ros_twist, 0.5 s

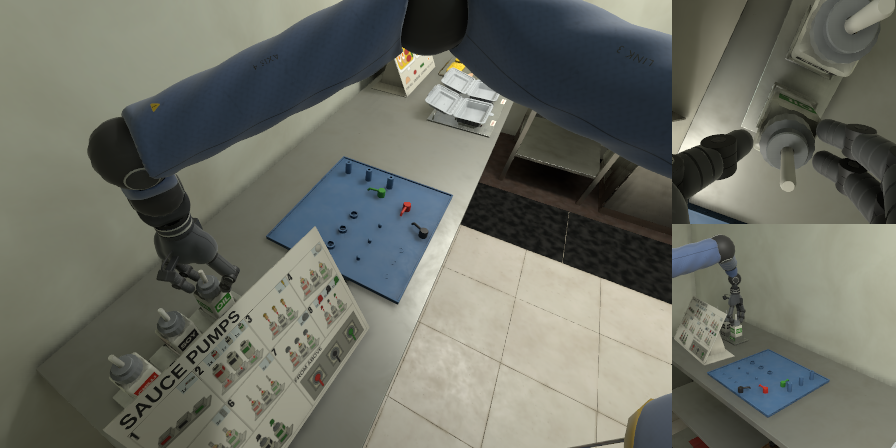R 903 -11 137, 0 -1 -100, 93 37 -1, 53, tips 0 -38 176, 15 37 178, -15 37 178. Base. Camera 479 161 729, 35 -58 -74, -85 -52 1

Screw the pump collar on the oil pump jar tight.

twist: {linear: {x: 0.004, y: -0.004, z: -0.002}, angular: {x: 0.00, y: 0.00, z: 1.84}}
gripper: {position: 0.053}
thumb: {thumb_x: 0.000, thumb_y: 0.000, thumb_z: 0.000}
index: {index_x: 0.000, index_y: 0.000, index_z: 0.000}
middle: {middle_x: 0.000, middle_y: 0.000, middle_z: 0.000}
cmd_vel: {linear: {x: 0.000, y: 0.000}, angular: {z: 0.000}}
